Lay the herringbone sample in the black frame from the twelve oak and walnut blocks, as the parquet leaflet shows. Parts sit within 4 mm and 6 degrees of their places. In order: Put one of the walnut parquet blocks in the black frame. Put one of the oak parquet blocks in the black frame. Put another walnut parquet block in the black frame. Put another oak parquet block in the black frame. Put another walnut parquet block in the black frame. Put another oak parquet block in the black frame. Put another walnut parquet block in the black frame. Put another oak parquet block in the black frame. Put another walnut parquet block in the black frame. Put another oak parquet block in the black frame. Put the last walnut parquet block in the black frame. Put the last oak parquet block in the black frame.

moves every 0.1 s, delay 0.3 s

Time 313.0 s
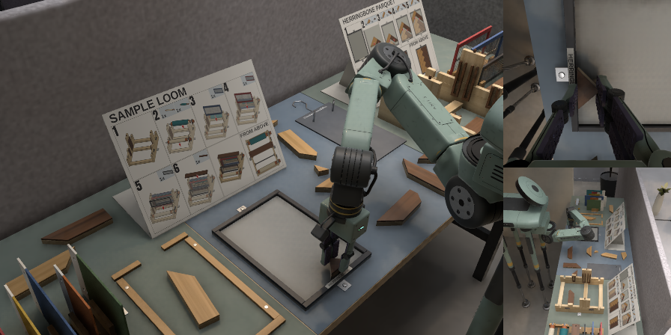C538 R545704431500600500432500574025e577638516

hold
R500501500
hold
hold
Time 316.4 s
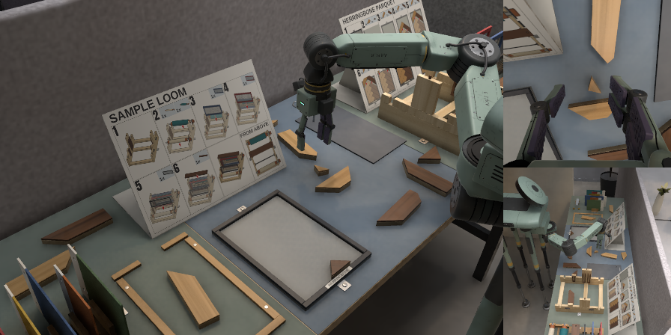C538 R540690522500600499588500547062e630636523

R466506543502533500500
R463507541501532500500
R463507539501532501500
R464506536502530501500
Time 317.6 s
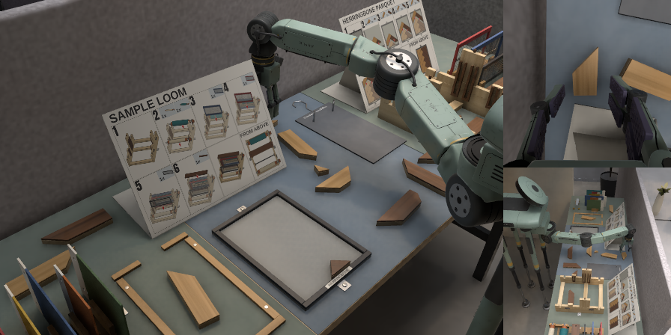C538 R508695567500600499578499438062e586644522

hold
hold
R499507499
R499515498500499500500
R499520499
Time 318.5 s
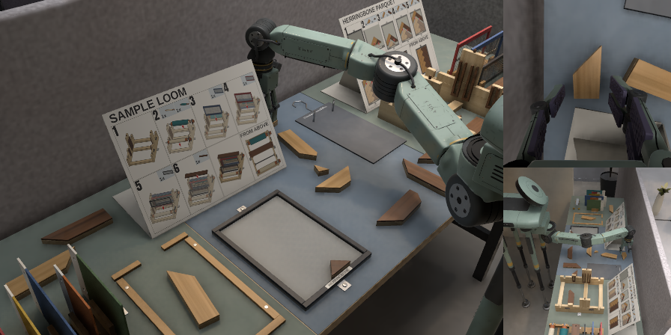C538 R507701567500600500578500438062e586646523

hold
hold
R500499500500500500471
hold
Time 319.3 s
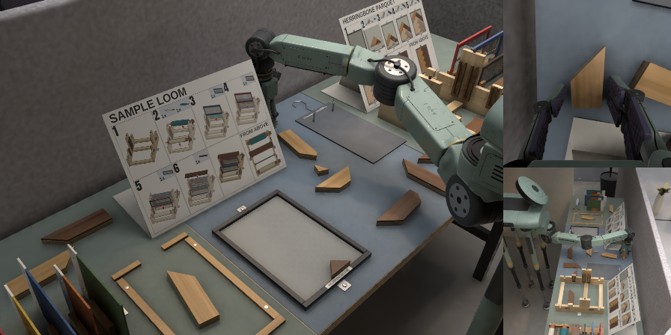C538 R507707567500600500578500438055e587649524

hold
hold
hold
hold
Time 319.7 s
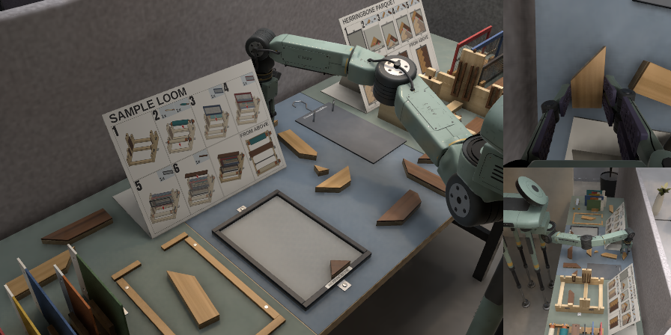C538 R507707567500600500578500438044e587649524

R500492500
R501482499500499500500
R503469497500497500500
R506463494500494500500
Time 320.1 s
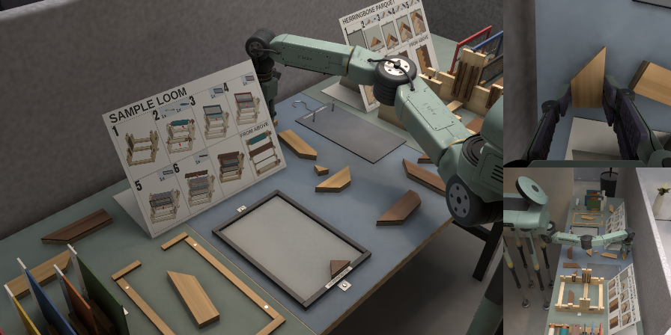C538 R507706567500600500578500438043e587649524

R511468488500489500500
R515481483500485499500
R518492481499482499500
R519497480499480499500
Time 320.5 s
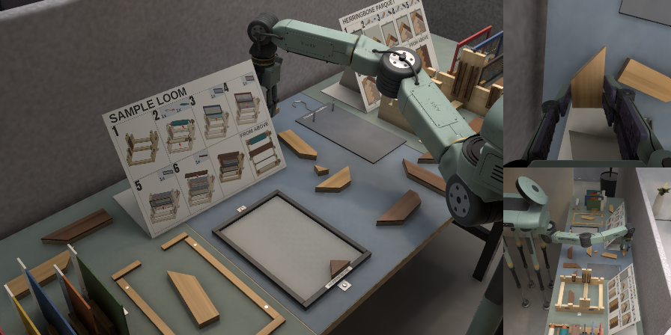C538 R509693565500600500583500444043e588643523

R520500479499479499500
R520500478499479499500
R520500478499480499500
R520500478499479499500
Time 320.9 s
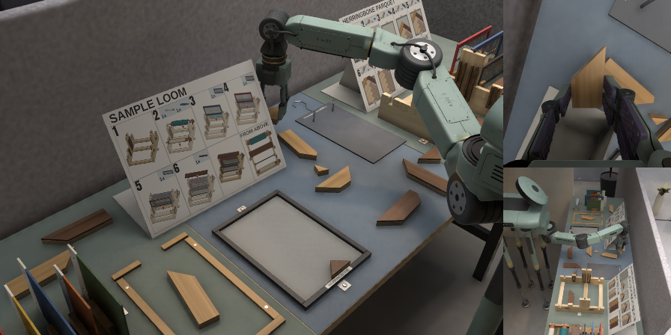C538 R517690556501600501595499468043e599639524

R520500478498479499500
R519501478498479499500
R518501478499480499500
R518500476499479498500
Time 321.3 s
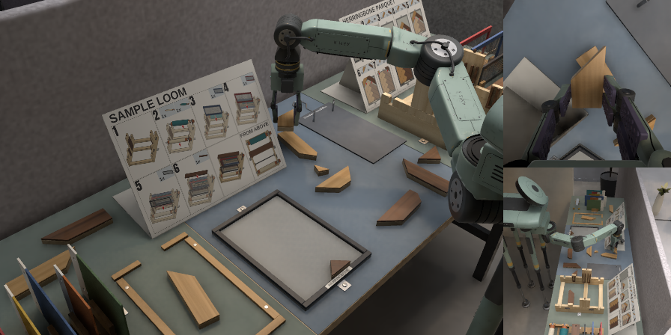C538 R525689547502600501600498499043e611637525

R516500475498478498500
R513500474498478499500
R511500470498476499500e511506501
R510500464498472499500e508507502
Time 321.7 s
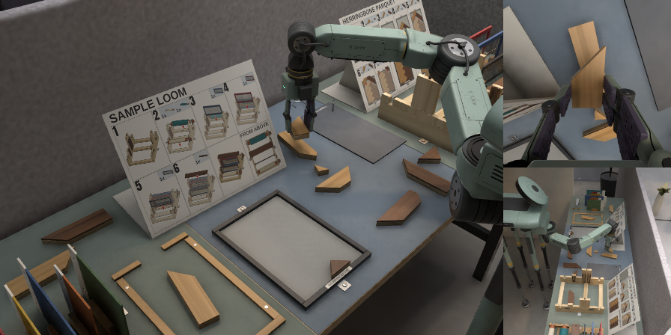C538 R532690538503600501597497526043e620637525

R507500456498467499500
R504500450498464498500
R500501445498461498500
R498500445497462498500
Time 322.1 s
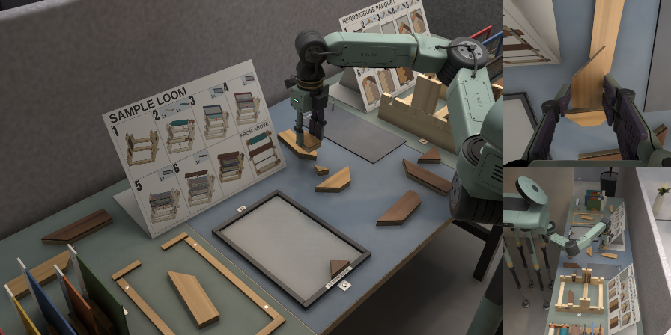C538 R538690523504600500577497564043e625639525

R497500444496462498500
R497500444496462499500
R497500445496463499500
R497500445496463499500
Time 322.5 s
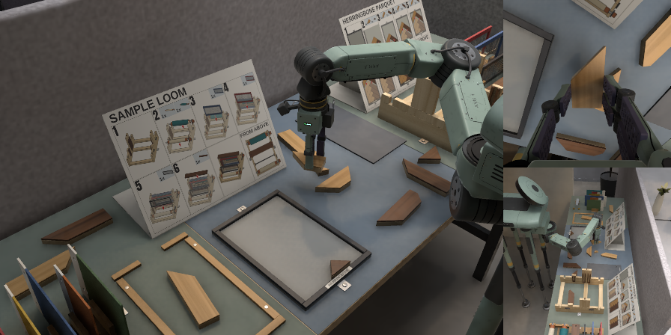C538 R538690503506600501537497593043e621640526

R497500445496463498500
R496500446496463498500
R497500445496462499500e457496489
R497501445495462499500e458493486
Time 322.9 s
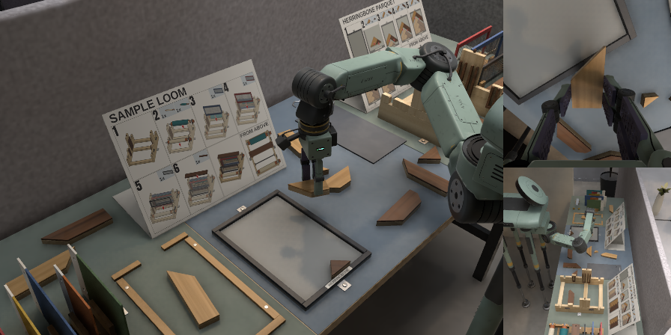C538 R537690476509600500474502597043e608642526

R497503445495461499500e453500484
R497507446495461499500
R497511451495463499500
R498514458495466499500
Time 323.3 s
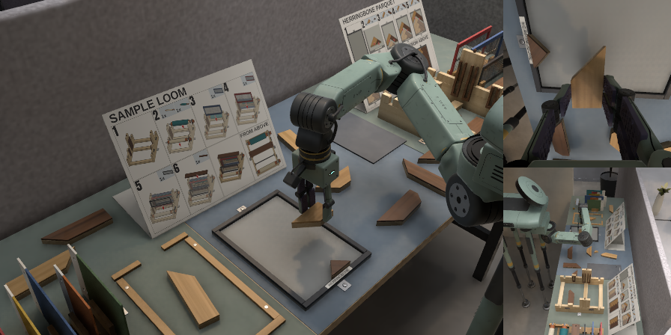C538 R536690455511599500431507572043e589641522

R499514468496473499500
R499513478497481499500
R499508488498490500500
R499503495498495500500
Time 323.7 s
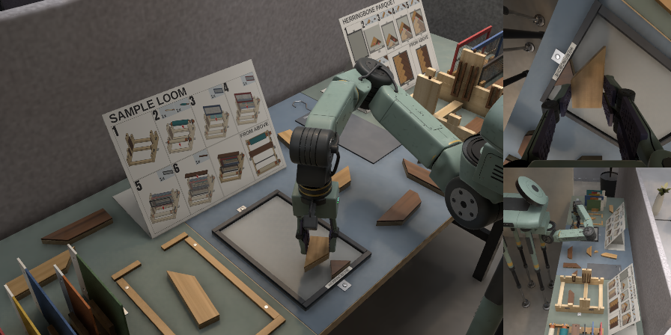C538 R535694434513599500404512524043e568645514

hold
R500500500
hold
hold
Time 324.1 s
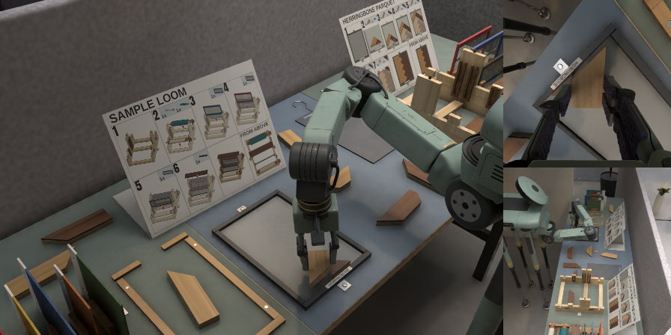C538 R535698427513599499401513504043e562649510

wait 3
R500505500
R500509500
R500510500
R500509500501500501500
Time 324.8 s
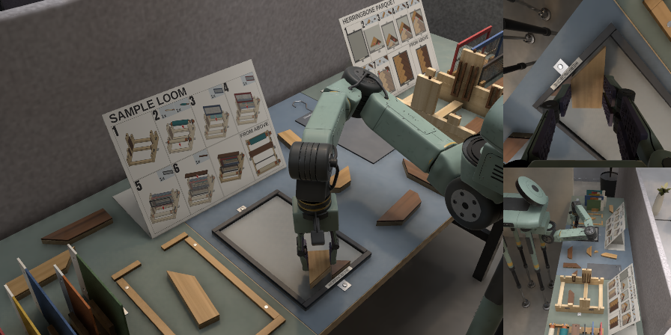C538 R535698427513599499401513504043e562649510

R501508500
R502506499500500500500
R502504499
hold
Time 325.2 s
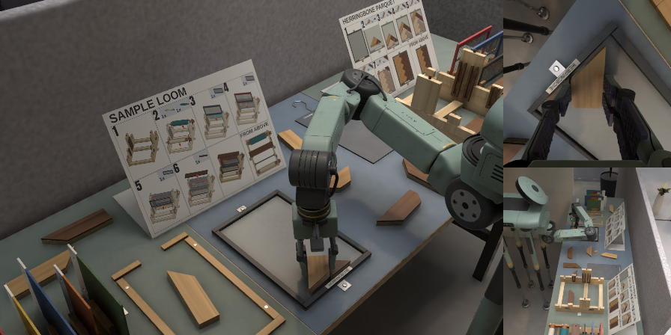C538 R535702427513599500401513504043e561651510

R501501500
hold
R500500500
hold
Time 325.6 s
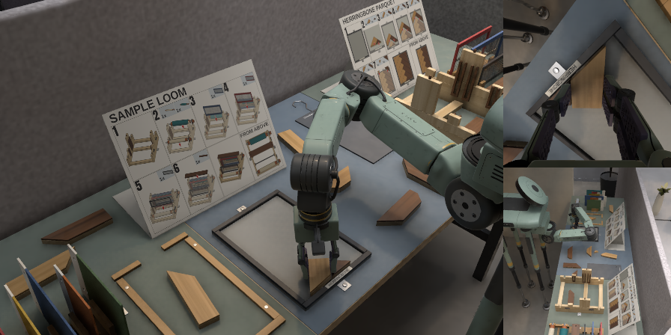C538 R535704427513599500401513504043e561652511

hold
hold
R500500500500500500510
R500500500500500500509
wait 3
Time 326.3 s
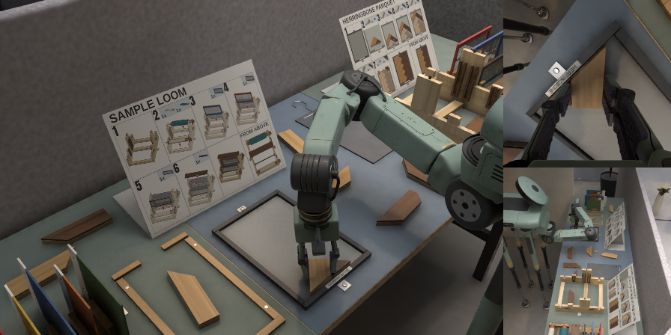C538 R535704427513599500401513504043e561652511

hold
R502500500
R505500500
R505500500
hold
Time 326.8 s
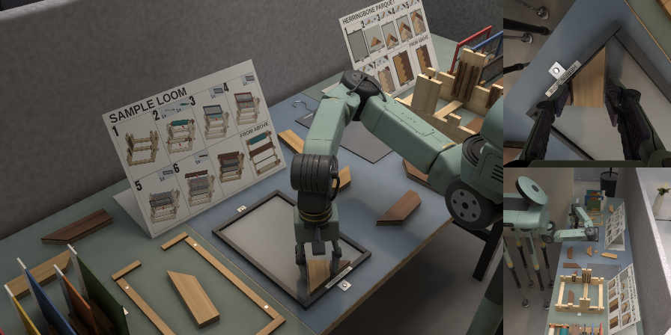C538 R535704427513599500401513504052e561652511

R500495500
R500487500
R500474500
R499460501
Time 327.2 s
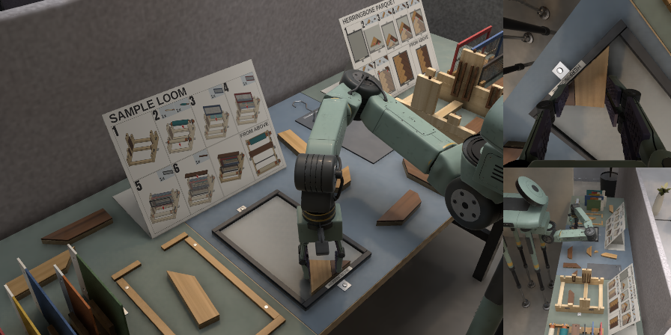C538 R537704427513599500401513504052e562652511

R499450501
R499446501
R502450505
R508456511501501500500
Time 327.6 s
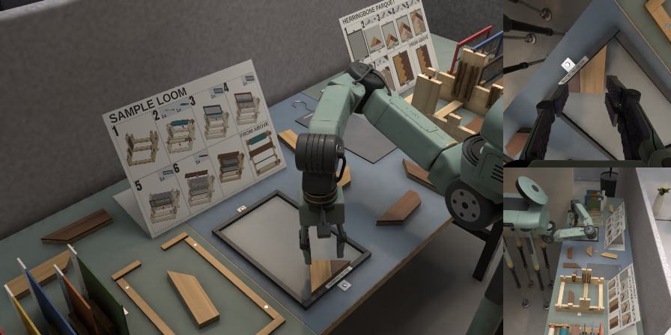C538 R537693427513599499401513504052e563646510

R518468520501503500510
R528483530501505500500
R534494537501506500500e553496527
R538499541501506500500e564497528
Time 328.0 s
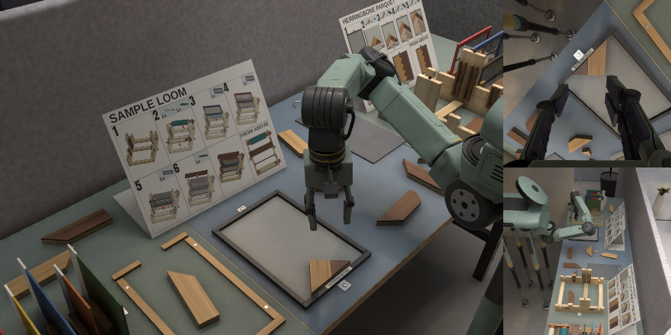C538 R539670431512599500401512506052e566636509

R538500541501506500500e570497523
R539501541501506500500e572503519
R539501542501506500500e579502512
R539501541501506500500e587498502
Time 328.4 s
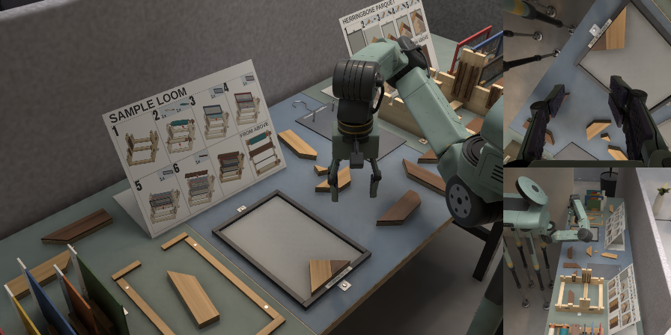C538 R554667446511599499402511514062e587635519

R539500541501506500500e592495491
R539500540501506500500e589498481
R538500540501506500500e585500473
R539500541501507500500e582501464
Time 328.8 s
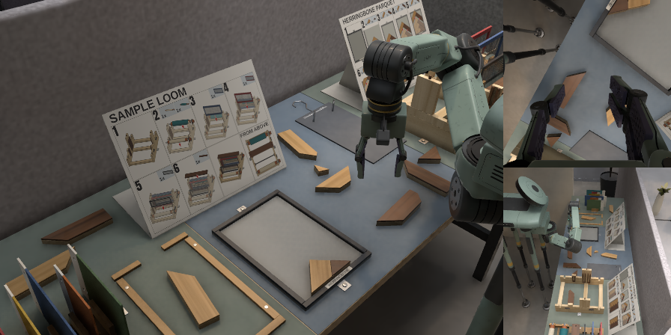C538 R570667464509600499403509523062e621635524

R539500541501506501500e574501456
R539501541501506501500e565502452
R538500540502506500500e553498450
R539500541502506500500e545494447
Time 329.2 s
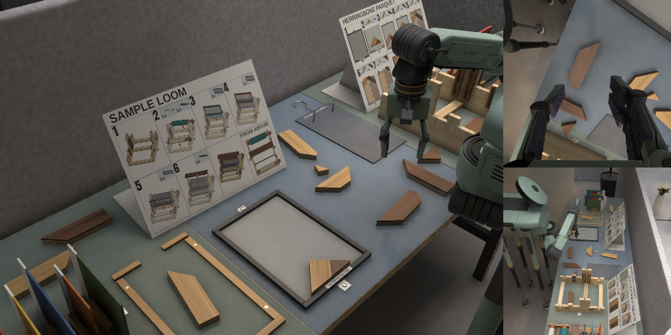C538 R587667481508600499406508532062e658636514

R538500541501506500500e537490447
R538500541501506501500e527489451
R538500541501506501500e519497464
R539500540502506500500e513497471
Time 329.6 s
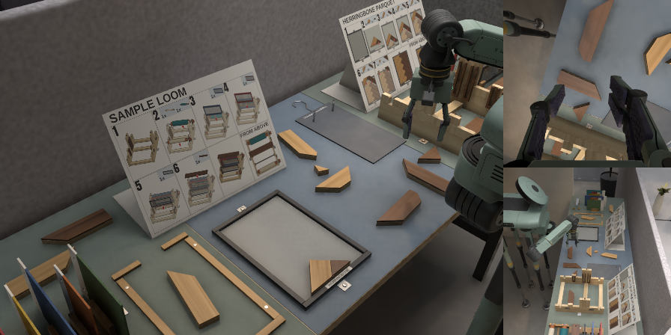C538 R603667498506600499409506540062e682636492

R539501541502507500500e510499478
R538500541501507500500e508503487
R538500542501506501500e504502492
R538501541501506501500e503503496
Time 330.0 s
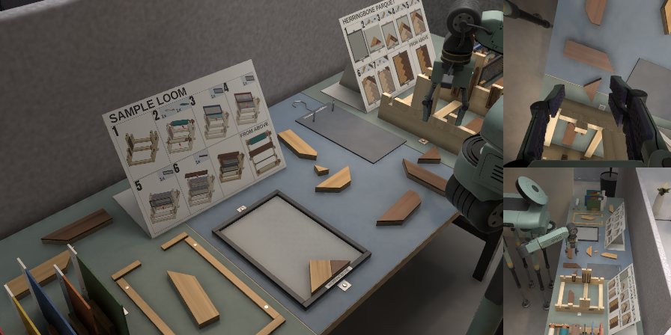C538 R619667516505600499413504548062e691634476

R539501541501506500500e501499498
R539501541501506500500e499499502
R538500541502506500500e497501507
R539500542502506500500e496503511
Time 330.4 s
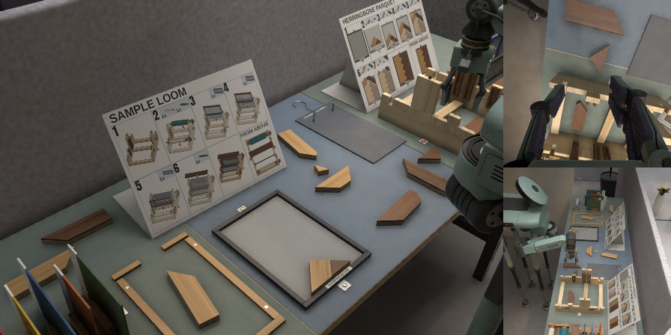C538 R636667533502600499418502557062e694635472

R538503541501506500500
R538507541501507500500
R534517537501506500500
R527531530501504500500
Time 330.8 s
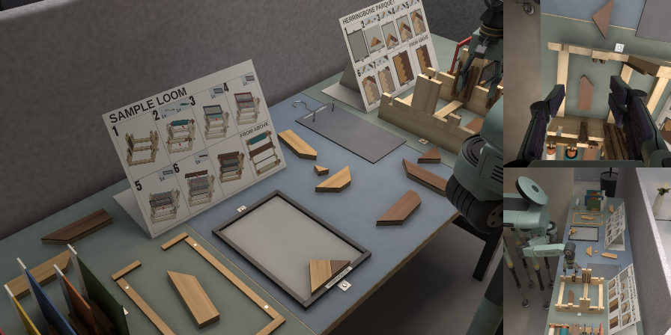C538 R652667550501600499423501564062e692635475

R520543521501503500500
R510549511
R503547504
R500536502
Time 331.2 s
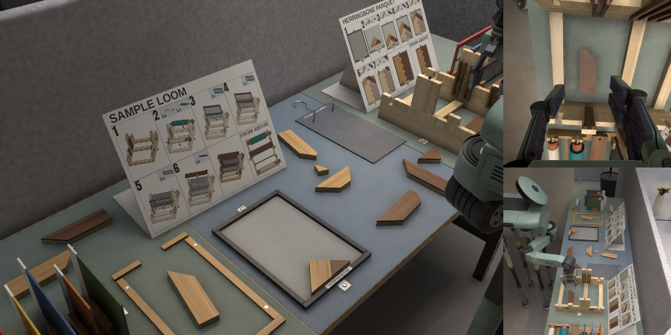C538 R666676565499600499428500569062e691640482

R499522501
R500511500
hold
R500501500
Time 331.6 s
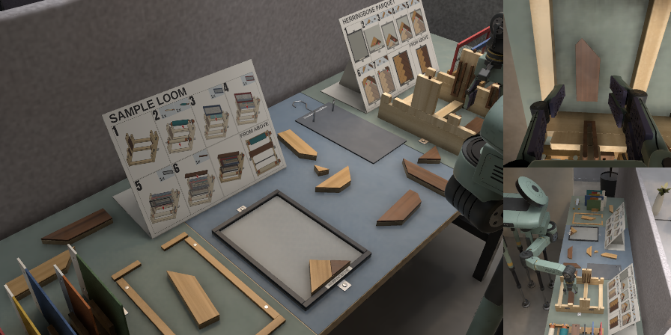C538 R667694567500600500429500570062e694649482

hold
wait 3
R499507500500501500500
R499515499
R499520499500501500500
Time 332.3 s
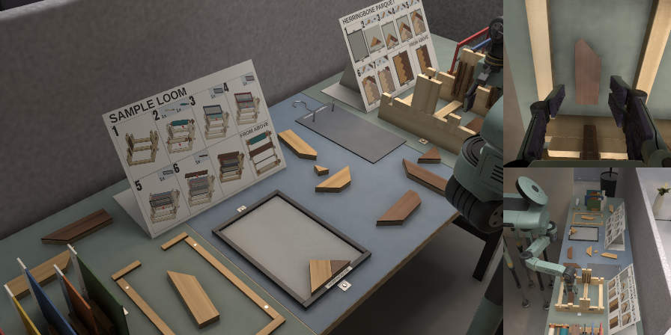C538 R667695566500600500428500570062e694651482

R499520500
R499518500
R500514500
hold
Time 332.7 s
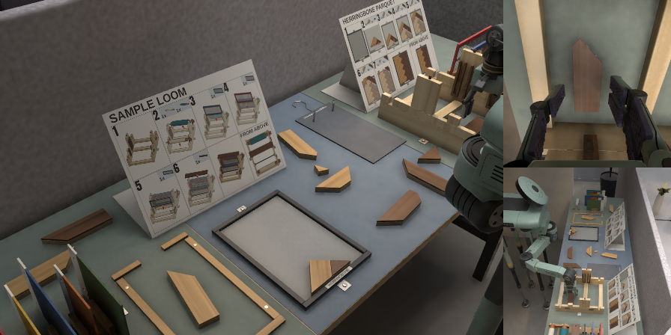C538 R667702566500600500429500571062e695653481

R500502500
R500500500500500500471
hold
hold
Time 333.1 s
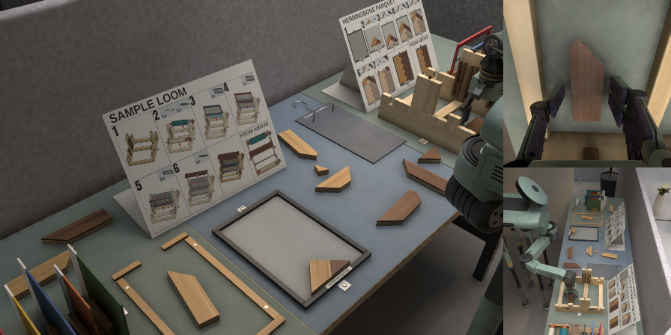C538 R667707566500600500430500571062e696656481

hold
hold
hold
hold
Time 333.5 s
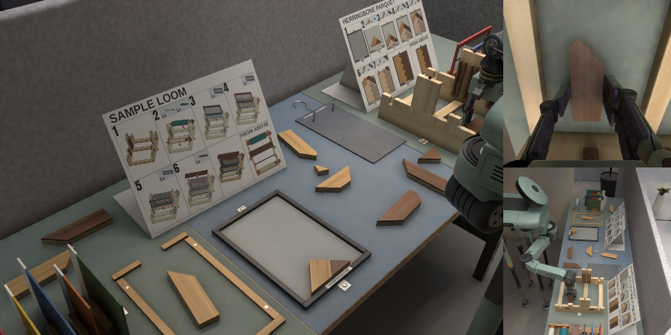C538 R667707566500600500430500571044e696656481

hold
hold
hold
R500492500
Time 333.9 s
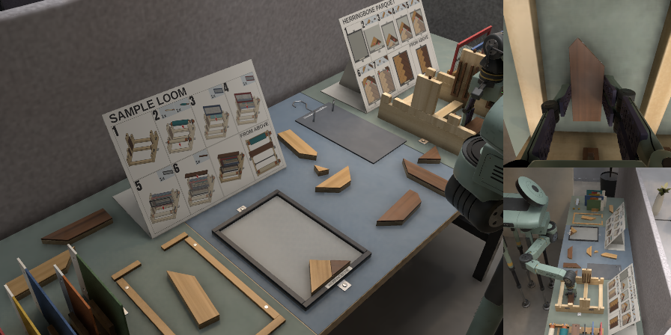C538 R667707566500600500430500571043e696656481

R500481500
R500465500
R500453500
R500447500
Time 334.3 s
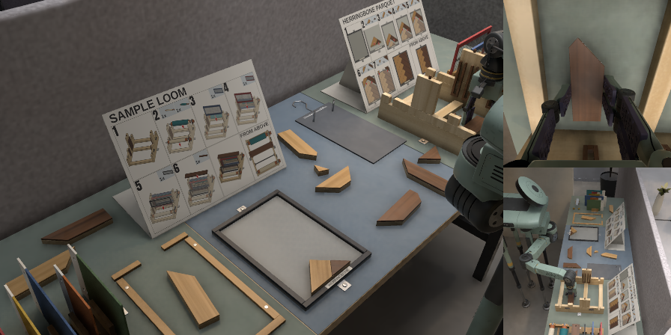C538 R667704566500600500429500571043e695656481

R499446499
R495450496500498500500
R490455491500495500500
R480469480499489500500
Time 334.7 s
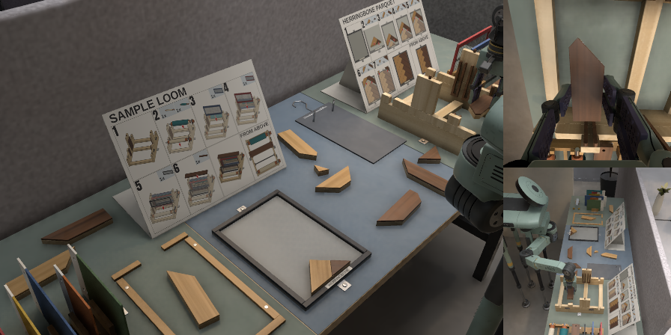C538 R667684566500600500429500571043e693646482

R471484470498484500500
R465494463498481500500e506494484
R462499462498480501500e505492483
R460501460498478501500e505496486
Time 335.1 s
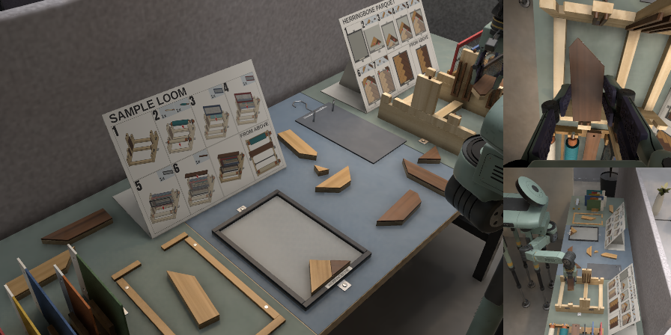C538 R660668560500600500422500562043e690638481

R461501460498478501500e503495488
R460501459498478501500e502495491
R460500460498479502500e501498496
R460500460498479502500
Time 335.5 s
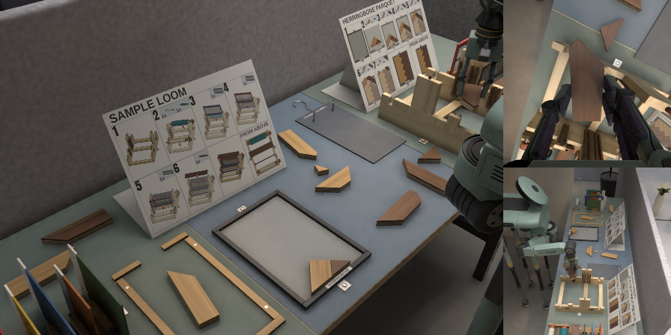C538 R644667543501600498406501535043e692635475

R461501460497479502500
R461501461497479502500e496501510
R460501460498479502500e494499512
R460500459498479502500e491497515
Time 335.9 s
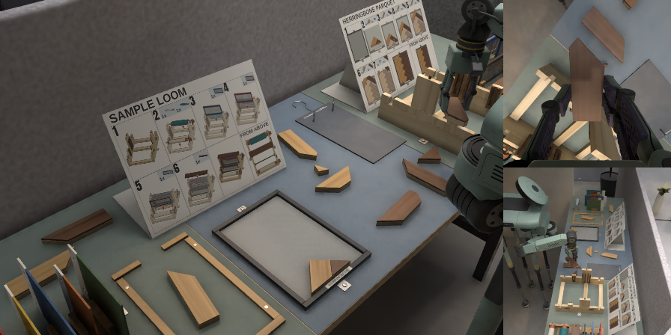C538 R627667526500600497400501505043e693634472

R460500459498478502500e488496519
R460501461498478502500e485494522
R460501460498478502500e481495528
R460500460498479502500e476497534
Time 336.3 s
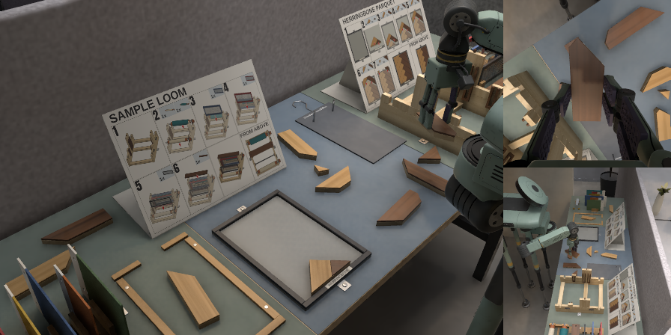C538 R610667509500600495404499473043e690633477

R460500460498479503500e470500540
R460501460497479503500e463498541
R460501460497479503500e453501546
R461500460498479502500e448496541
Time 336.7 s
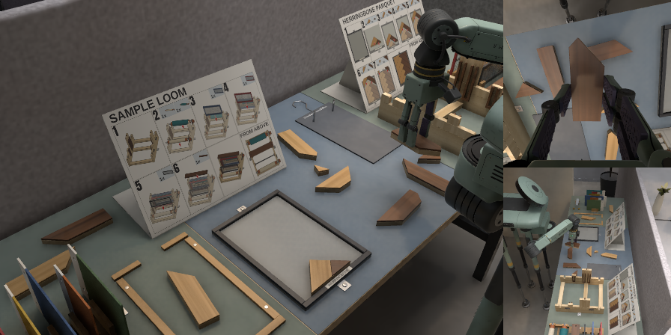C538 R596667494500600494415497447043e682630489

R460500460498479503500e444490532
R459500459498478503500e433496535
R460500460498479503500e423507537
R460500460498479503500e416511531
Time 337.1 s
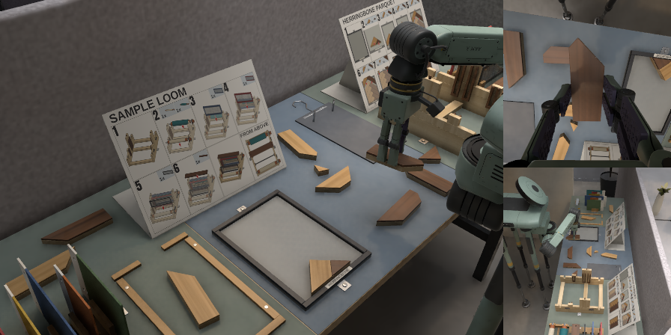C538 R577667475500600491439493421043e663628506

R460502460498479503500e419507518
R461507461498480504500e422509509
R463514462498481504500e426514504
R470528470498484503500
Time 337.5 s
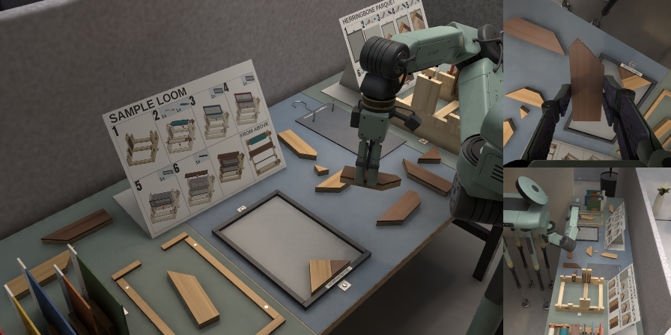C538 R560667457500599489467490406043e630628520

R478542478499489502500
R489549488499494502500
R496550495
R499541499e499515505
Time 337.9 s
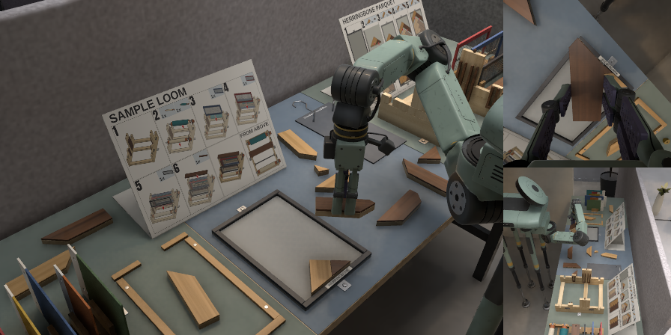C538 R546676443500599488492488401043e601632522

R500529500
R500517500
R500507500
hold
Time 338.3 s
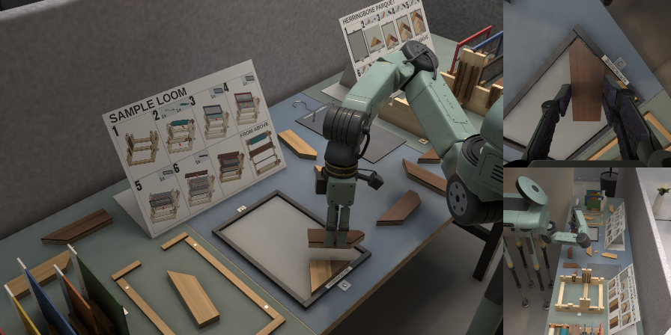C538 R544693441500599487496487401043e595640524

hold
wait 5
R499504500
R499509500
R500510500
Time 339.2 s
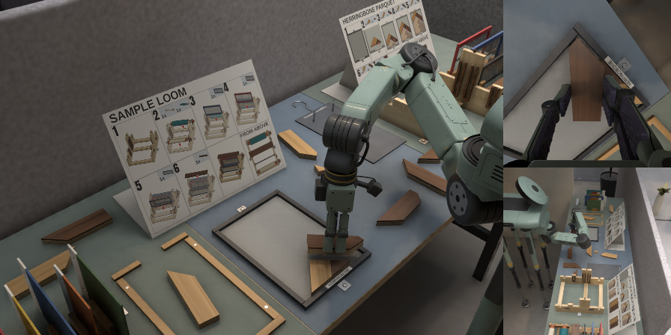C538 R544698441499599487495487401043e595641524

R501509500
R501507500
R502506499
R502505499
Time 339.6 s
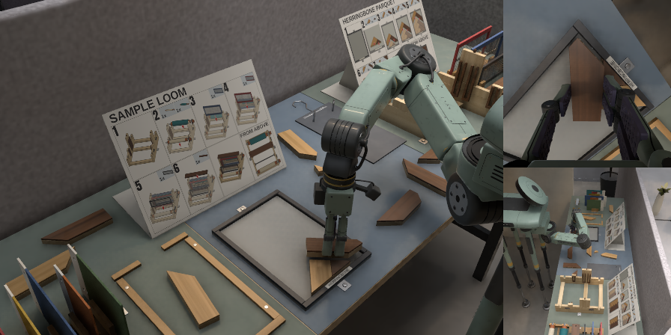C538 R544701441499599487495487401043e594642524

R502503499
R502502499
R502501500
hold
